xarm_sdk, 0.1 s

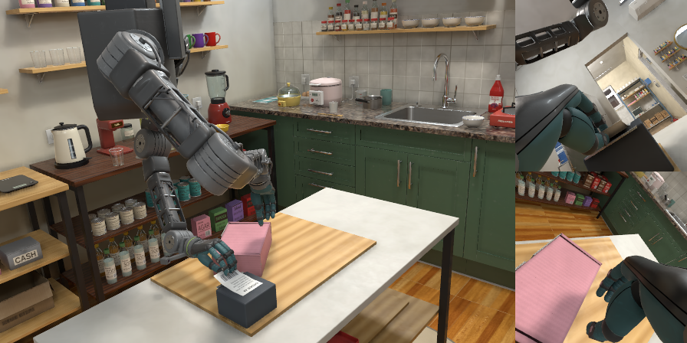R 307 9 175, 4 -12 -99, 16 98 -12, 41, tips 15 19 124, 21 75 125, 4 74 125, -12 75 122. L 203 -178 102, 62 -54 -57, -42 37 -82, 0, tips 15 -44 123, 21 -56 124, 4 -57 125, -12 -53 121. Base. Camera 358 -1312 768, -4 95 -32, 100 2 -7
right.set_servo_cartesian([307.1, 8.6, 175.1, -173.3, 3.5, 171.4])
right.set_gripper_position(362)
right.move_thumb(15.2, 18.7, 124.3)
right.move_index(21.3, 74.7, 125.4)
right.move_middle(4.1, 74.5, 125.2)
right.move_ring(-12.4, 75.2, 121.5)
left.set_servo_cartesian([203.4, -177.9, 101.9, -124.4, 0.2, -131.3])
left.set_gripper_position(0)
left.move_thumb(15.4, -44.1, 122.8)
left.move_index(21.0, -56.0, 124.4)
left.move_middle(3.8, -56.5, 124.6)
left.move_ring(-12.3, -53.4, 121.1)
base.move(0.0, 0.0, 0.0)

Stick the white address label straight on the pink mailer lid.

right.set_servo_cartesian([306.6, 9.6, 174.6, -173.3, 3.5, 171.4])
right.set_gripper_position(365)
right.move_thumb(15.1, 18.1, 124.3)
right.move_index(21.3, 74.2, 125.3)
right.move_middle(4.2, 74.7, 125.7)
right.move_ring(-12.4, 75.1, 121.5)
left.set_servo_cartesian([199.0, -173.7, 138.9, -124.6, 0.1, -131.3])
left.move_thumb(16.3, -54.1, 118.9)
left.move_index(20.0, -48.0, 121.4)
left.move_middle(4.9, -52.5, 122.6)
left.move_ring(-12.3, -52.5, 121.1)
base.move(0.0, 0.1, 0.0)
